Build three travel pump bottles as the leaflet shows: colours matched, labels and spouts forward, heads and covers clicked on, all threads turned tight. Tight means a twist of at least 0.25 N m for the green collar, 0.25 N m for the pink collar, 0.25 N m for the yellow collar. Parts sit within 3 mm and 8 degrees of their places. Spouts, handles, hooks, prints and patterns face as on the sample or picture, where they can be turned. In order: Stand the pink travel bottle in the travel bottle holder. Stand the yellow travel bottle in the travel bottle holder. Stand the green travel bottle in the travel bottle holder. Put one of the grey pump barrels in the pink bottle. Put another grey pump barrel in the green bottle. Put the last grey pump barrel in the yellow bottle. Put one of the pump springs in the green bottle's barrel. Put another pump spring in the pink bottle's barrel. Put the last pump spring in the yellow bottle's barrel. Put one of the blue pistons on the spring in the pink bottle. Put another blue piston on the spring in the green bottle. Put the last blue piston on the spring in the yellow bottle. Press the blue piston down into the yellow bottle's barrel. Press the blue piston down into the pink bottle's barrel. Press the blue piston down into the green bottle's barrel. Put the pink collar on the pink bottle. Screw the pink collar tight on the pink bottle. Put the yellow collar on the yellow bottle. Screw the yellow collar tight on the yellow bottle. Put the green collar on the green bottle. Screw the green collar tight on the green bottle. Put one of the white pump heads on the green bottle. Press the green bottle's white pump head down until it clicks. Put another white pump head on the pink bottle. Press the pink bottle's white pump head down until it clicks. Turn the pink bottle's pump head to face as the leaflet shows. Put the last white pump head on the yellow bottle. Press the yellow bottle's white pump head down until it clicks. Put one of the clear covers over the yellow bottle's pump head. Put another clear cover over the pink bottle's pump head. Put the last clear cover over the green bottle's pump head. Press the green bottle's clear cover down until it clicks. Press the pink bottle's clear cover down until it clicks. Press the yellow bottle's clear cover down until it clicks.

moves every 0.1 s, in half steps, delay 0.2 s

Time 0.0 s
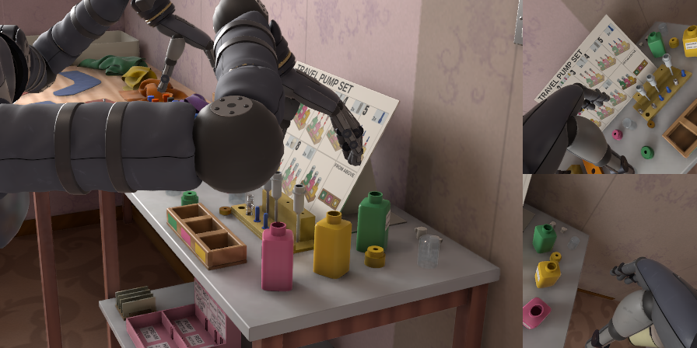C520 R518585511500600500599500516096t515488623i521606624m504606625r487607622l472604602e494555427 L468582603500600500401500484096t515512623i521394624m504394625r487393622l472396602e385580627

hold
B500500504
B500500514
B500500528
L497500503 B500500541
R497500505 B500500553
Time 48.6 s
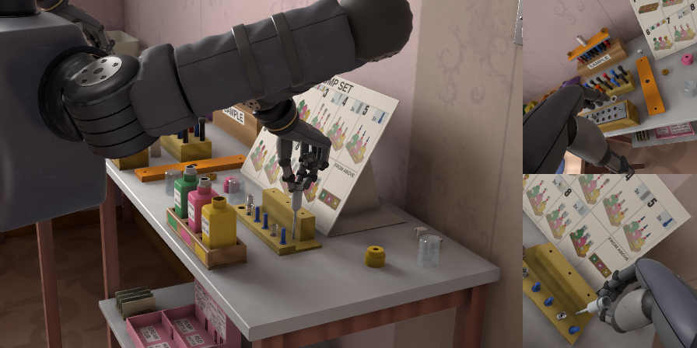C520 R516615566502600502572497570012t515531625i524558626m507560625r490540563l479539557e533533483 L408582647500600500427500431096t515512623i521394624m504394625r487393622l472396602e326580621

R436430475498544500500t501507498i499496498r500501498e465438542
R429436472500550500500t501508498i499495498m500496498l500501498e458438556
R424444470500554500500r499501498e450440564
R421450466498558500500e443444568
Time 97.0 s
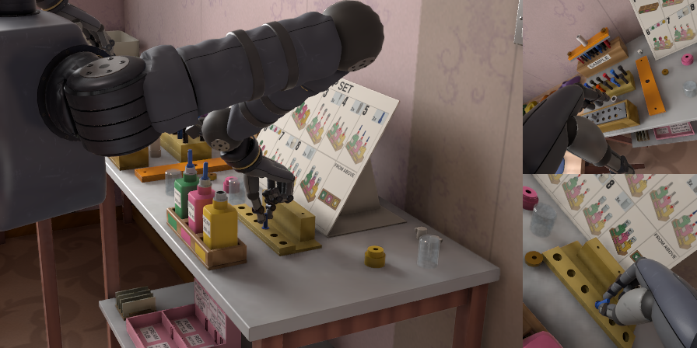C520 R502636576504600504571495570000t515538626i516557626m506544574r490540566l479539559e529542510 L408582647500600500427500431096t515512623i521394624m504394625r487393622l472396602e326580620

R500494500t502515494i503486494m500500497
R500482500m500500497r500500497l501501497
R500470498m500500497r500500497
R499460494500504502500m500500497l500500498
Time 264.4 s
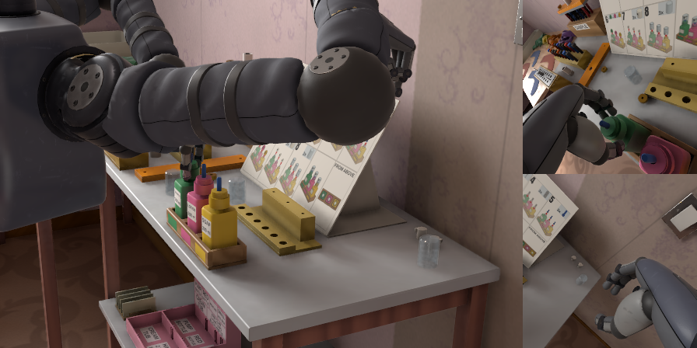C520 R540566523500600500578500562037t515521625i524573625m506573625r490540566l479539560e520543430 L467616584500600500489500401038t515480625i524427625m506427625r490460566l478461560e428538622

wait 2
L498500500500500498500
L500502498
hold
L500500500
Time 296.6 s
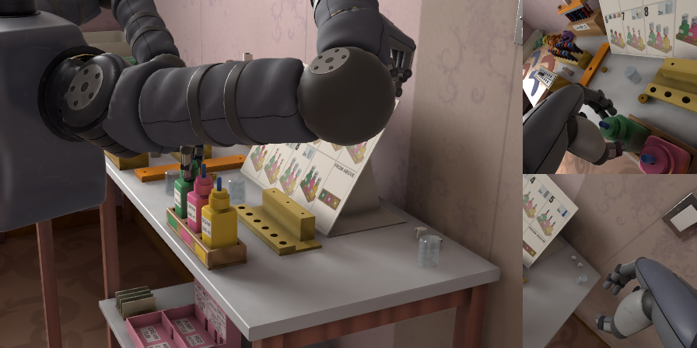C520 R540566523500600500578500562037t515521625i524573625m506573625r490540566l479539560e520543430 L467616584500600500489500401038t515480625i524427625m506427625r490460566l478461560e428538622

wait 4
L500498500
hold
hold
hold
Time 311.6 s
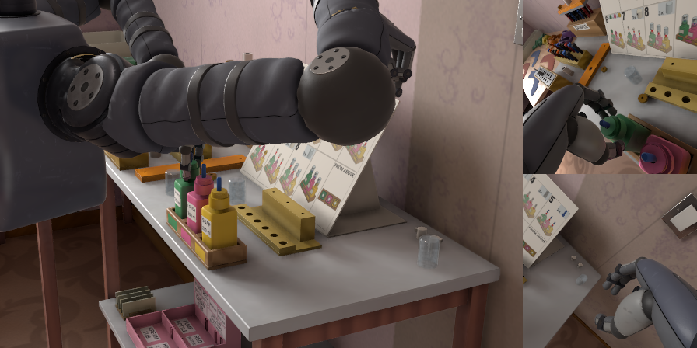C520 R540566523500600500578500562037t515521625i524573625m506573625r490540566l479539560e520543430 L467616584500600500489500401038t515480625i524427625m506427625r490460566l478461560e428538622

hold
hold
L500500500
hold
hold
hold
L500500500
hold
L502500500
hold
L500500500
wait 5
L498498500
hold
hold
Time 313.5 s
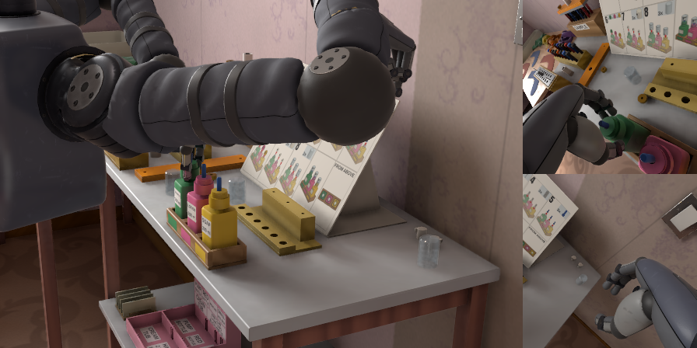C520 R540566523500600500578500562037t515521625i524573625m506573625r490540566l479539560e520543430 L467616584500600500488500401038t515480625i524427625m506427625r490460566l478461560e428538622

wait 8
L500502498
hold
hold
hold
hold
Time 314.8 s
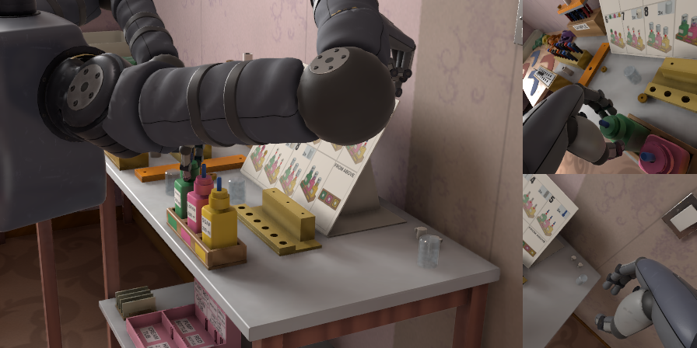C520 R540566523500600500578500562037t515521625i524573625m506573625r490540566l479539560e520543430 L467616584500600500488500401038t515480625i524427625m506427625r490460566l478461560e428538622

hold
hold
L500498502
hold
hold
hold
hold
hold
L498500500
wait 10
L501500498
hold
hold
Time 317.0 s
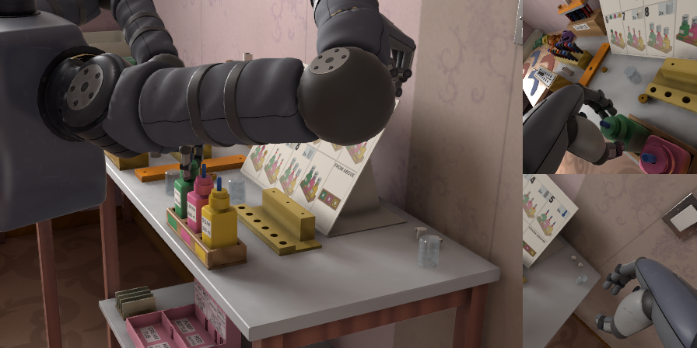C520 R540566523500600500578500562037t515521625i524573625m506573625r490540566l479539560e520543430 L467616584500600500489500401038t515480625i524427625m506427625r490460566l478461560e427538622

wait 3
L498500500
hold
hold
L500500502
hold
hold
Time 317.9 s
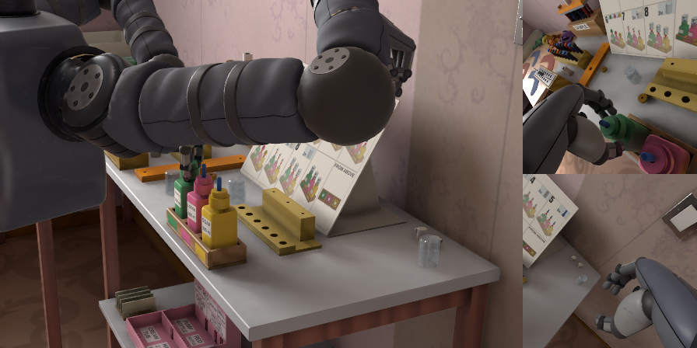C520 R540566523500600500578500562037t515521625i524573625m506573625r490540566l479539560e520543430 L467616584500600500488500401038t515480625i524427625m506427625r490460566l478461560e428538622

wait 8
L498500499
hold
hold
hold
hold
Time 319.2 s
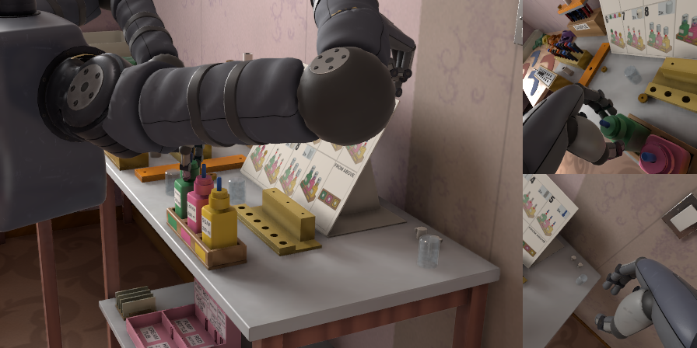C520 R540566523500600500578500562037t515521625i524573625m506573625r490540566l479539560e520543430 L467616584500600500488500401038t515480625i524427625m506427625r490460566l478461560e428538622

hold
hold
L502498501
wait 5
L498500499
L498502499
hold
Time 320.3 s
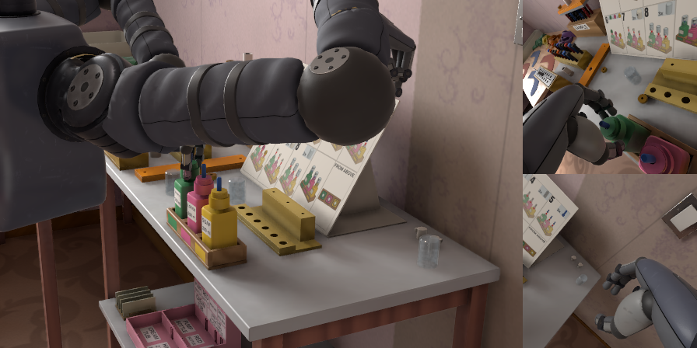C520 R540566523500600500578500562037t515521625i524573625m506573625r490540566l479539560e520543430 L467616584500600500489500401038t515480625i524427625m506427625r490460566l478461560e428538622

hold
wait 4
L500498502
hold
hold
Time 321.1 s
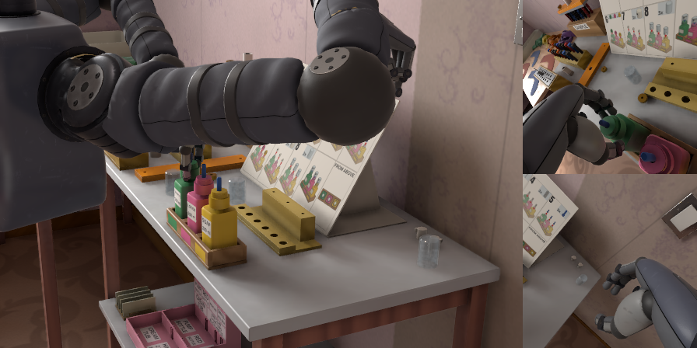C520 R540566523500600500578500562037t515521625i524573625m506573625r490540566l479539560e520543430 L467616584500600500488500401038t515480625i524427625m506427625r490460566l478461560e428538622

hold
hold
hold
L500500498
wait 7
L500502502
hold
L500500500
hold
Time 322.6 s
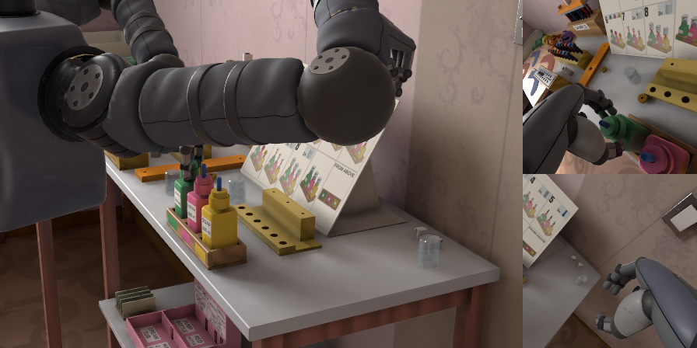C520 R540566523500600500578500562037t515521625i524573625m506573625r490540566l479539560e520543430 L467616584500600500488500401038t515480625i524427625m506427625r490460566l478461560e428538622

hold
hold
hold
L498498500
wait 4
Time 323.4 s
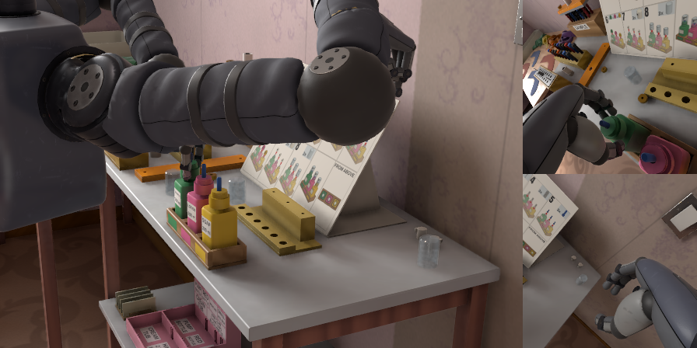C520 R540566523500600500578500562037t515521625i524573625m506573625r490540566l479539560e520543430 L467616584500600500489500401038t515480625i524427625m506427625r490460566l478461560e428538622

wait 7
L500502500502498501500
hold
L500500500500500500500
hold
hold
hold
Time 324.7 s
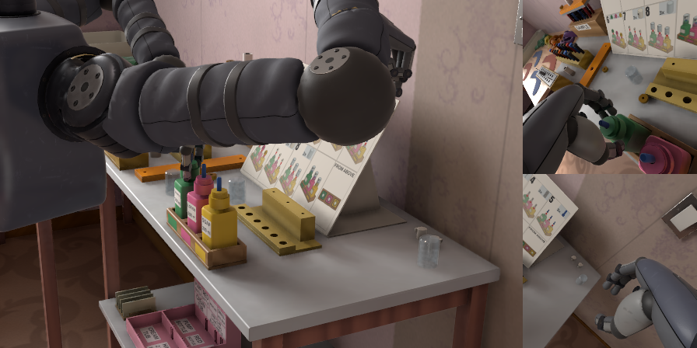C520 R541566522500600500578500562037t515521625i524573625m506573625r490540566l479539560e520543430 L467616584499600501489501401038t515480625i524427625m506427625r490460566l478461560e428538622

hold
hold
L500500500498502499500
hold
hold
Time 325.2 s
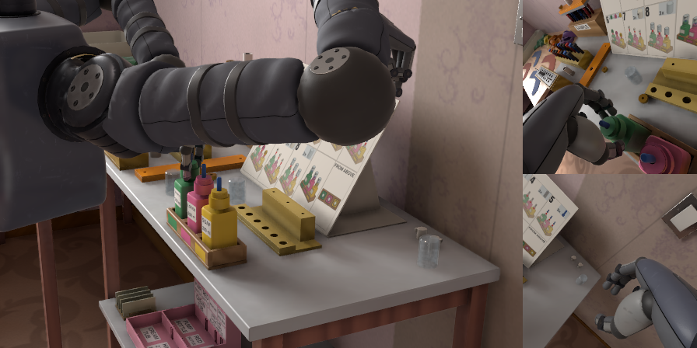C520 R541566523500600500578500562037t515521625i524573625m506573625r490540566l479539560e520543430 L467616584500600500489500401038t515480625i524427625m506427625r490460566l478461560e428538622

hold
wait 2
L498498500502500501500
hold
hold
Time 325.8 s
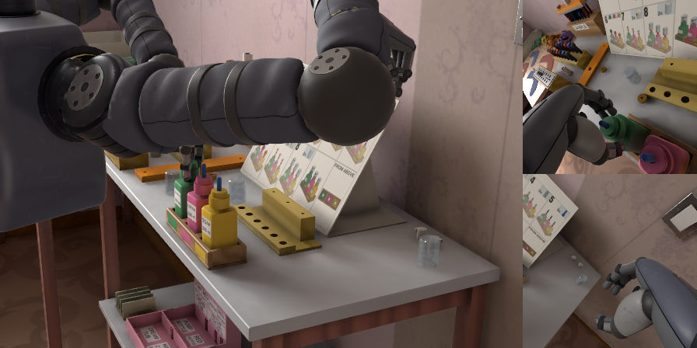C520 R541566523500600500578500562037t515521625i524573625m506573625r490540566l479539560e520543430 L467616584500600500488500401038t515480625i524427625m506427625r490460566l478461560e427538623

hold
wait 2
L500502500498498499500
L501502498
hold
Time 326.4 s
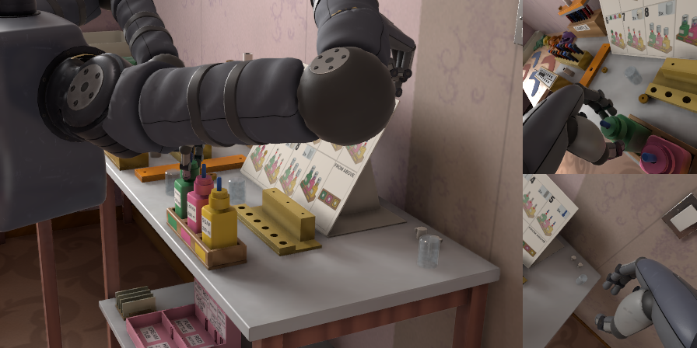C520 R540566523500600500578500562037t515521625i524573625m506573625r490540566l479539560e520543430 L467616584500600501488501401038t515480625i524427625m506427625r490460566l478461560e428538622

hold
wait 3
L499500502
L499498502500502502500
hold
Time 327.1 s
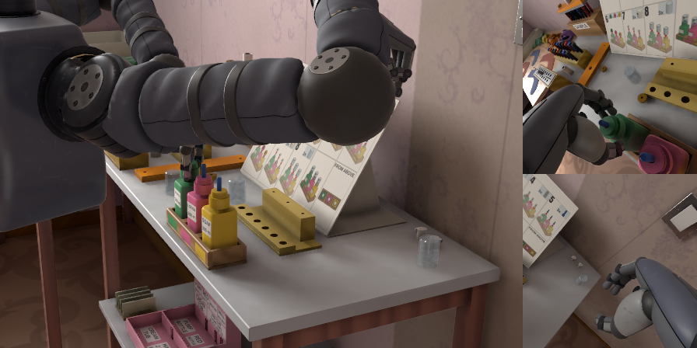C520 R540566523500600500578500562037t515521625i524573625m506573625r490540566l479539560e520543430 L467616584500600500489500401038t515480625i524427625m506427625r490460566l478461560e428538622

hold
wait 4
L500502500501500498500
hold
hold
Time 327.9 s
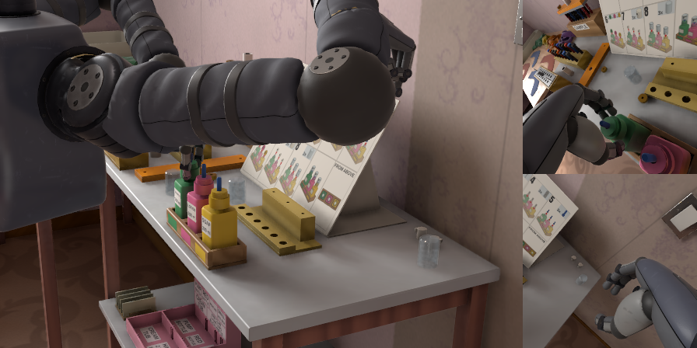C520 R540566523500600500578500562037t515521625i524573625m506573625r490540566l479539560e520543430 L467616584499600500488500401038t515480625i524427625m506427625r490460566l478461560e427538622

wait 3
L500498498
L500498498498498500500e501492496
Le500492498
hold
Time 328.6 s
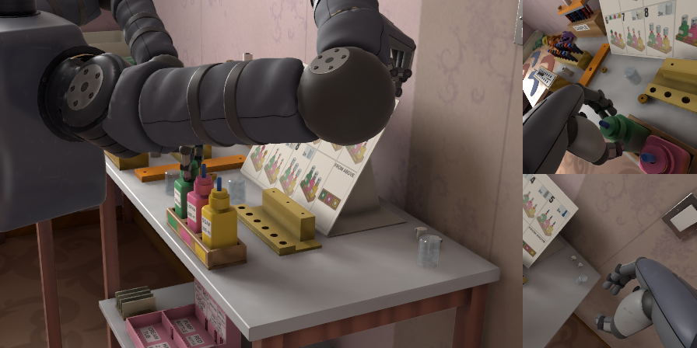C520 R540566523500600500578500562037t515521625i524573625m506573625r490540566l479539560e520543430 L467616584500600500488500401038t515480625i524427625m506427625r490460566l478461560e428538622

hold
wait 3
L500500502502502501500
hold
L500500500500500500500
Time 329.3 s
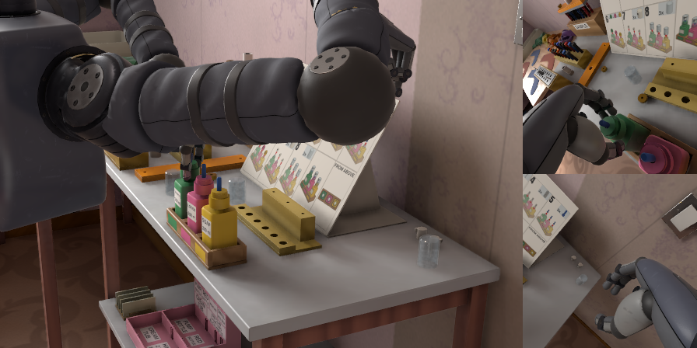C520 R540566523500600500578500562037t515521625i524573625m506573625r490540566l479539560e520543430 L467616584500600500489500401038t515480625i524427625m506427625r490460566l478461560e428537622

hold
L498500500
hold
hold
hold
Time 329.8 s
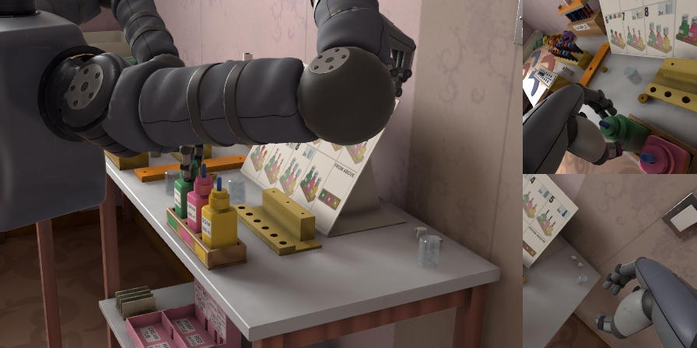C520 R540566523500600500578500562037t515521625i524573625m506573625r490540566l479539560e520543430 L467616584500600500489500401038t515480625i524427625m506427625r490460566l478461560e428537622

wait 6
L500500500500500498500
hold
hold
hold
hold
L500498498
hold
hold
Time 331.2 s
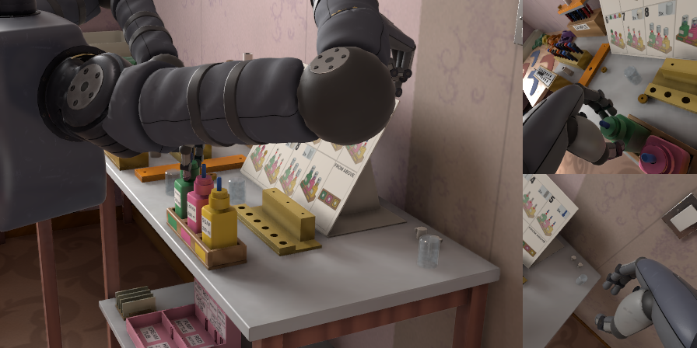C520 R540566523500600500578500562037t515521625i524573625m506573625r490540566l479539560e520543430 L467616584501600500489500401038t515480625i524427625m506427625r490460566l478461560e427537622

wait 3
L500502500500500502500
L500502502
hold
hold
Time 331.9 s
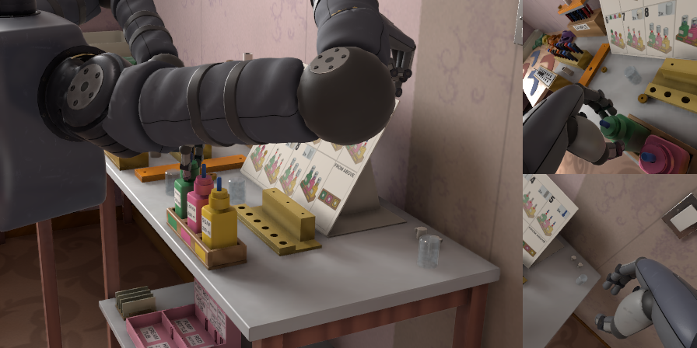C520 R540566523500600500578500562037t515521625i524573625m506573625r490540566l479539560e520543430 L467616584500600500489500401038t515480625i524427625m506427625r490460566l478461560e428537622

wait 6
L500498498
hold
hold
L498500500498500499500
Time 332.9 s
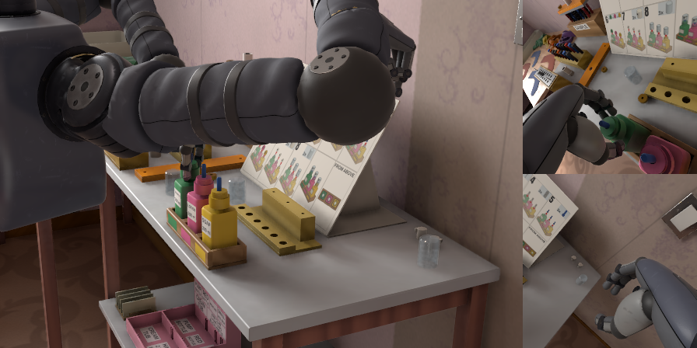C520 R540566523500600500578500562037t515521625i524573625m506573625r490540566l479539560e520543430 L467616584500600500489500401038t515480625i524427625m506427625r490460566l478461560e428537622

hold
L500500500500500500500
L500500500
hold
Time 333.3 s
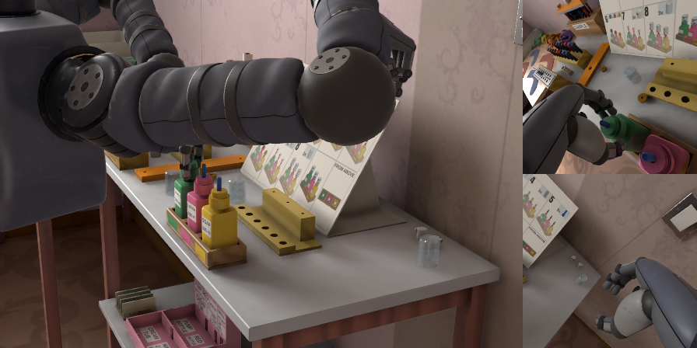C520 R540566523500600500578500562037t515521625i524573625m506573625r490540566l479539560e521543430 L467616584500600499489499401038t515480625i524427625m506427625r490460566l478461560e427537622

hold
hold
hold
hold
hold
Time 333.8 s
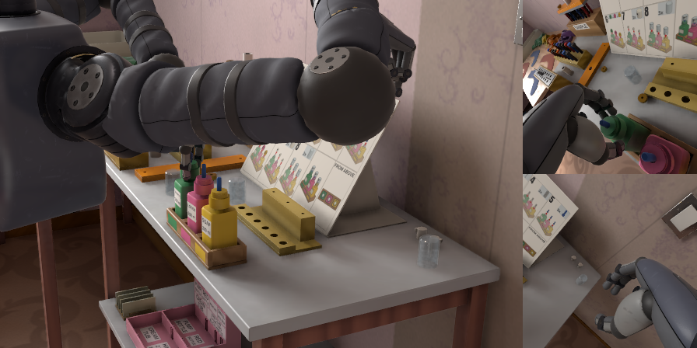C520 R540566523500600500578500562037t515521625i524573625m506573625r490540566l479539560e520543430 L467616584500600500489500401038t515480625i524427625m506427625r490460566l478461560e427537622

hold
hold
hold
L500500502
L502502501502500500500
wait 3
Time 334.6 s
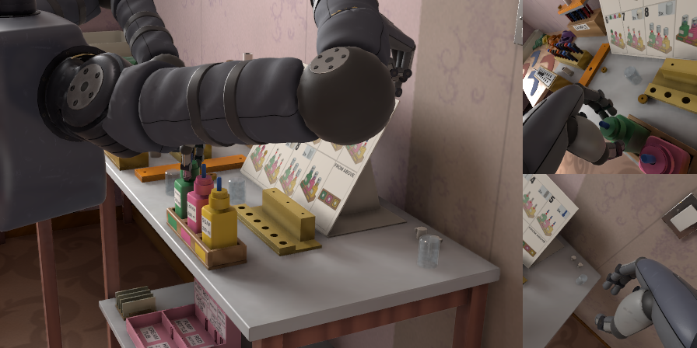C520 R540566523500600500578500562037t515521625i524573625m506573625r490540566l479539560e520543430 L467616584500600500489500401038t515480625i524427625m506427625r490460566l478461560e428537622

hold
hold
L498498499
L498498499499500502500
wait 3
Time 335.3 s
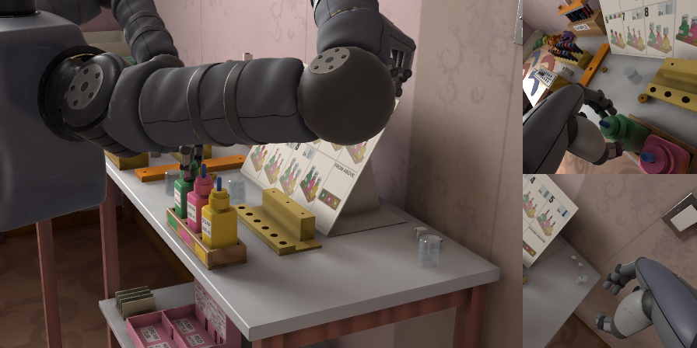C520 R540566523500600500578500562037t515521625i524573625m506573625r490540566l479539560e520543430 L467616584500600500488500401038t515480625i524427625m506427625r490460566l478461560e428537622

hold
hold
L500500500500500498500
hold
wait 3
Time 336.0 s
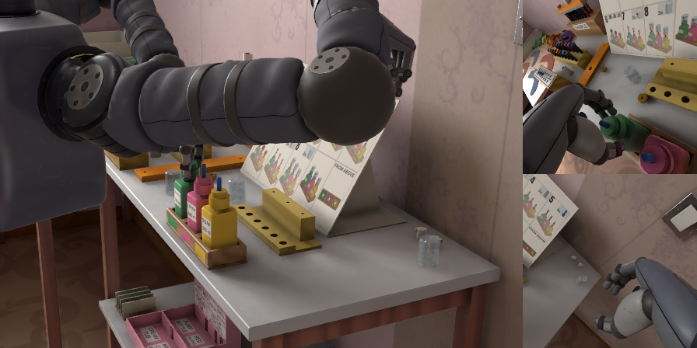C520 R540566523500600500578500562037t515521625i524573625m506573625r490540566l479539560e520543430 L467616584500600500489500401038t515480625i524427625m506427625r490460566l478461560e428537622

L499500502502500500500
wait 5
L500500498
L501500498
hold
hold
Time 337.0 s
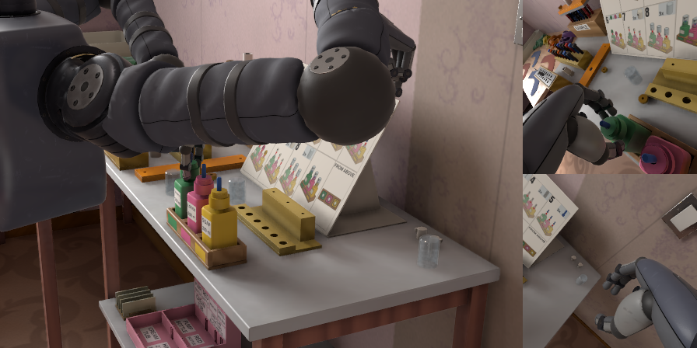C520 R540566523500600500578500562037t515521625i524573625m506573625r490540566l479539560e521543430 L467616584500600500489500401038t515480625i524427625m506427625r490460566l478461560e428537622

hold
hold
hold
L498500500498500500500
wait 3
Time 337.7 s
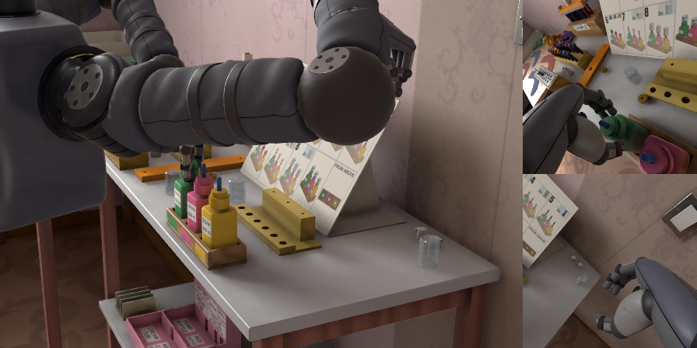C520 R540566523500600500578500562037t515521625i524573625m506573625r490540566l479539560e520543430 L467616584500600500489500401038t515480625i524427625m506427625r490460566l478461560e428538622

hold
hold
hold
L500498500
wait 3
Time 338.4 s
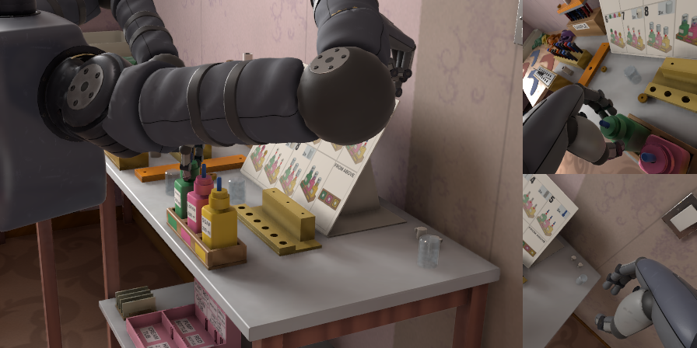C520 R540566523500600500578500562037t515521625i524573625m506573625r490540566l479539560e521543430 L467616584500600500489500401038t515480625i524427625m506427625r490460566l478461560e427538622

hold
hold
hold
L500502500502500500500
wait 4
